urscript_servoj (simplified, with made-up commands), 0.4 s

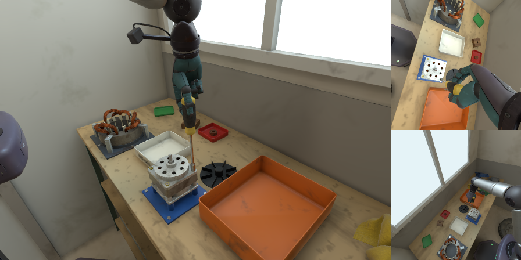R joints 23 34 -9 81 17 64 -106, 509 -245 1118, -13 -45 -89, 36 81 -46, 30, tips 16 27 124, 24 69 125, 5 74 125, -10 42 57, -21 41 52. Torso joints 800. Base. Camera 221 -652 1360, 52 69 -51, 78 -62 -5
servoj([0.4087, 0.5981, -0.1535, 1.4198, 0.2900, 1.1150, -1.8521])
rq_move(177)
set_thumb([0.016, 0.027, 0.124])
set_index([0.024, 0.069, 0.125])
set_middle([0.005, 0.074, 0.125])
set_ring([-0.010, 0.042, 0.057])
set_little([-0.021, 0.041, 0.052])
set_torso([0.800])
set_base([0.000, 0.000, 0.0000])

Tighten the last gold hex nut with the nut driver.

servoj([0.1987, 0.6285, -0.4648, 1.4336, 0.3684, 0.9907, -0.8015])
rq_move(216)
set_thumb([0.017, 0.050, 0.116])
set_index([0.022, 0.057, 0.122])
set_middle([0.005, 0.057, 0.119])
set_ring([-0.010, 0.042, 0.056])
set_little([-0.021, 0.042, 0.051])
set_base([0.000, 0.000, -0.0002])
